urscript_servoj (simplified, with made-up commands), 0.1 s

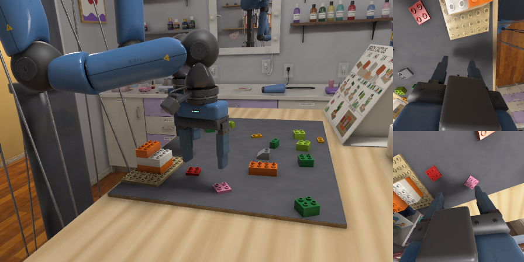R joints -23 3 96 0 -100 -61, 411 -68 75, 1 0 -100, 99 -11 1, 75. L joints -29 -16 114 0 -99 -81, 290 91 71, 0 0 -100, -94 34 0, 49. Torso joints 832. Base. Camera 665 -614 321, -42 86 -29, 90 43 -5
right: servoj([-0.4039, 0.0500, 1.6805, 0.0037, -1.7371, -1.0585])
right: rq_move(50)
left: servoj([-0.5077, -0.2779, 1.9975, 0.0036, -1.7273, -1.4142])
left: rq_move(121)
set_torso([0.832])
set_base([0.000, 0.000, 0.0000])

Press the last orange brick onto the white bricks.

right: servoj([-0.4046, 0.0521, 1.6771, 0.0029, -1.7367, -1.0579])
left: servoj([-0.5045, -0.2770, 1.9959, 0.0049, -1.7266, -1.4171])
set_base([-0.006, 0.043, -0.0737])
